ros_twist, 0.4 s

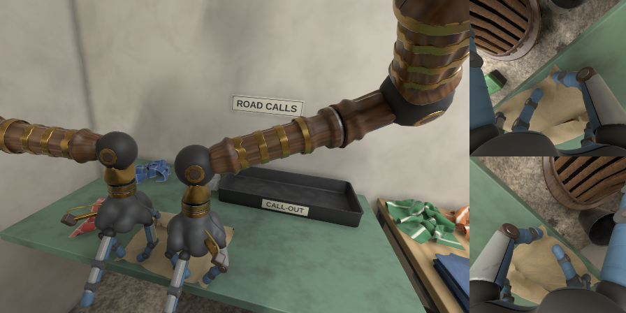R 343 -25 18, 0 0 -100, 0 100 0, 32, tips 0 -26 178, 146 0 157, 0 25 178, -146 0 158. L 349 160 18, 0 0 -100, -9 100 0, 33, tips 0 26 179, 146 0 158, 0 -26 179, -146 0 157. Base. Camera -42 -196 485, 90 22 -36, 26 -96 6

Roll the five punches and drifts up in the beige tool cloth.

right_twist: {linear: {x: -0.001, y: 0.003, z: -0.002}, angular: {x: 0.00, y: 0.00, z: 0.00}}
right_gripper: {position: 0.015}
right_thumb: {thumb_x: 0.000, thumb_y: 0.013, thumb_z: -0.005}
right_index: {index_x: -0.027, index_y: 0.000, index_z: 0.021}
right_middle: {middle_x: 0.000, middle_y: -0.016, middle_z: -0.007}
right_ring: {ring_x: 0.029, ring_y: 0.000, ring_z: 0.022}
left_twist: {linear: {x: -0.001, y: -0.006, z: -0.002}, angular: {x: 0.00, y: 0.00, z: 0.00}}
left_gripper: {position: 0.023}
left_thumb: {thumb_x: 0.000, thumb_y: -0.013, thumb_z: -0.005}
left_index: {index_x: -0.009, index_y: 0.000, index_z: 0.007}
left_middle: {middle_x: 0.000, middle_y: 0.021, middle_z: -0.008}
left_ring: {ring_x: 0.012, ring_y: 0.000, ring_z: 0.009}
cmd_vel: {linear: {x: 0.000, y: 0.000}, angular: {z: 0.000}}
